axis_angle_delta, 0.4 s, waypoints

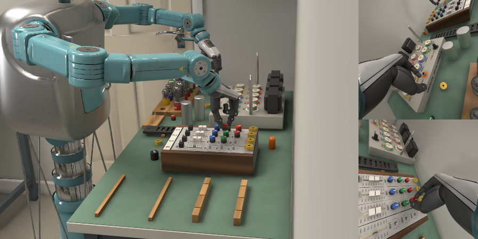R 610 -179 134, -1 1 -100, 74 68 0, 4, tips 16 33 124, 16 60 125, 7 45 63. L 485 331 132, 0 0 -100, -82 57 0, 12, tips 15 -28 124, 15 -66 125, 7 -44 74. Base. Camera 796 -1454 643, -23 91 -36, 97 22 -6

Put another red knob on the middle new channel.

right position: 2.8 0.4 -2.6; rotation: -0.13 -0.12 -0.98 3.7; gripper: 0.0; thumb: 0.1 1.0 -0.3; index: 0.2 -1.0 -0.3; middle: 0.0 0.0 0.0
left position: 0.0 0.0 0.0; gripper: 1.2; thumb: 0.0 0.0 0.0; index: 0.0 0.0 0.0; middle: 0.0 0.0 0.0
base: 0.0 0.0 0.0
